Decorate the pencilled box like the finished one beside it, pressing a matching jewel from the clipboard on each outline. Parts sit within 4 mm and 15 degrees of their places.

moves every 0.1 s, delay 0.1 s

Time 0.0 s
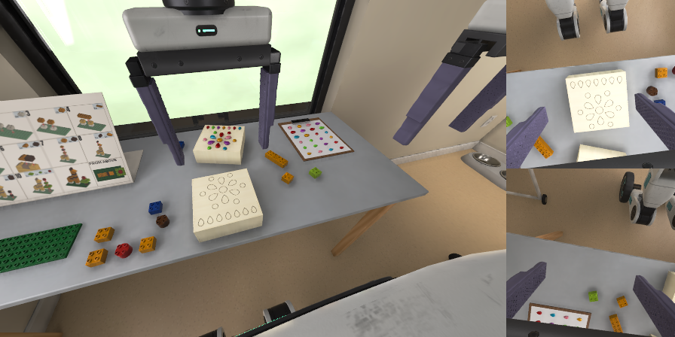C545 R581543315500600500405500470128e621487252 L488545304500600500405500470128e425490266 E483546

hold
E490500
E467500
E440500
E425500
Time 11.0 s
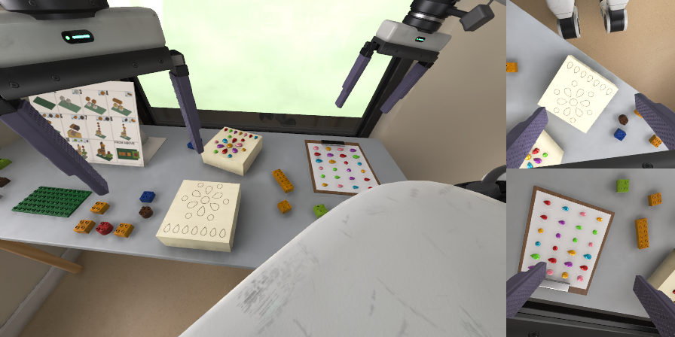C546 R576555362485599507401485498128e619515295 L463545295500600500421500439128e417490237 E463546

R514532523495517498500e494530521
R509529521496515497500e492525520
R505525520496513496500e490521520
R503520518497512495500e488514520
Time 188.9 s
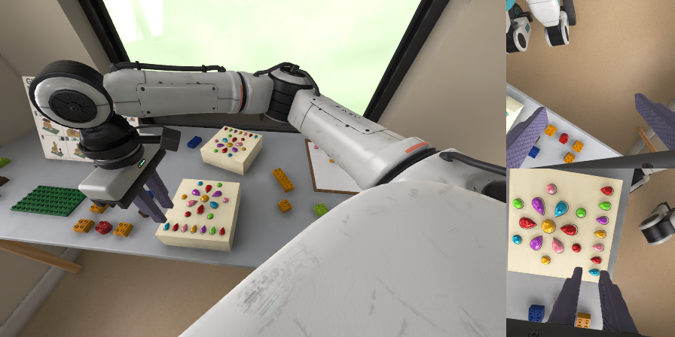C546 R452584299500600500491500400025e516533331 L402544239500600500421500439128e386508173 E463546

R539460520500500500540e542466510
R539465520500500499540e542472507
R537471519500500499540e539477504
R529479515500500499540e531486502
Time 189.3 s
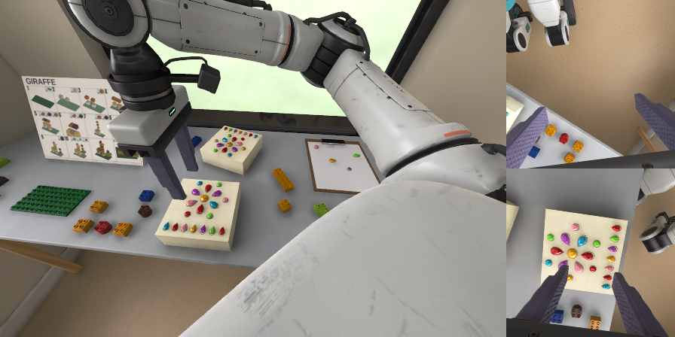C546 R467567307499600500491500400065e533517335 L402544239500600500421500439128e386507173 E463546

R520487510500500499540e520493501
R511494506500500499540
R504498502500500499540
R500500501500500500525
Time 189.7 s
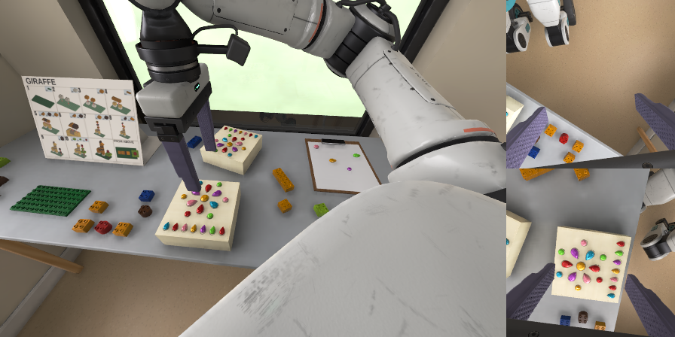C546 R475562311500600500491500400114e544513336 L402544239500600500421500439128e386508173 E463546

R499500500500500500500
R500500500
hold
hold
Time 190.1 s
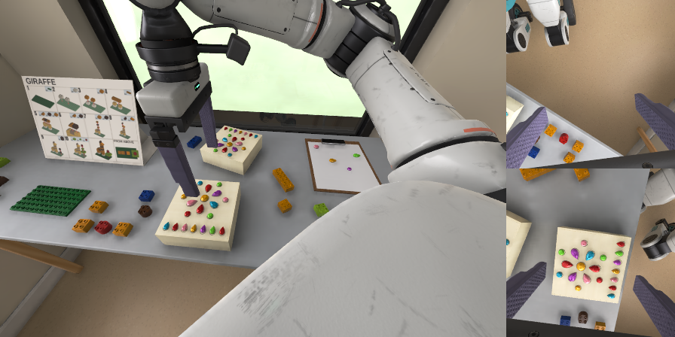C546 R475562311500600500491500400128e544513336 L402544239500600500421500439128e386508173 E463546

hold
hold
hold
hold
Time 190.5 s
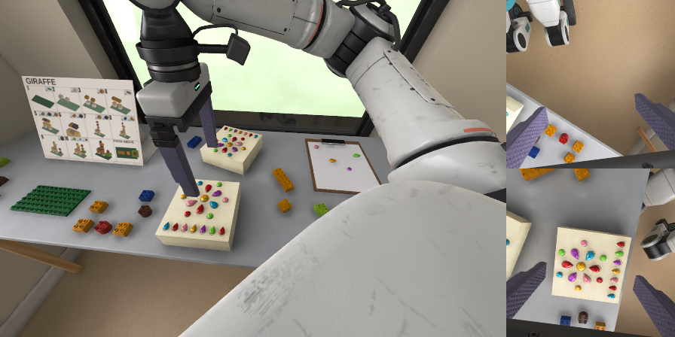C546 R475562311500600500491500400128e544513336 L402544239500600500421500439128e386508173 E463546

done
